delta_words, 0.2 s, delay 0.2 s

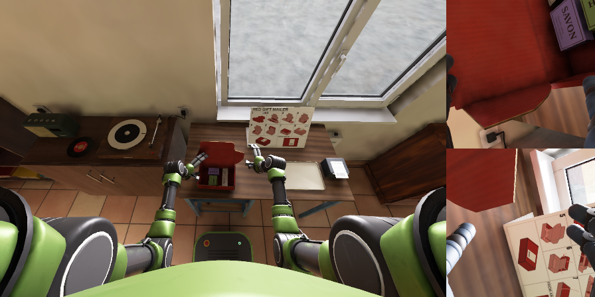R 156 839 485, -31 46 83, 17 -83 53, 95, tips 0 -56 145, 12 55 147, -12 55 147. L -130 876 434, 55 55 64, -35 84 -41, 126, tips 0 75 145, 12 -74 147, -12 -74 147. Base. Head 0 58. Camera 1032, 0 85 53, 100 0 0

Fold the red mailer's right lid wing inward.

R left 8 away 59 tipaway 14 ccw 28 tipright 10 open 1t500500500i500501500m500501500 L right 5 down 22 away 7 tipnear 4 tipleft 4i500500500m500500500
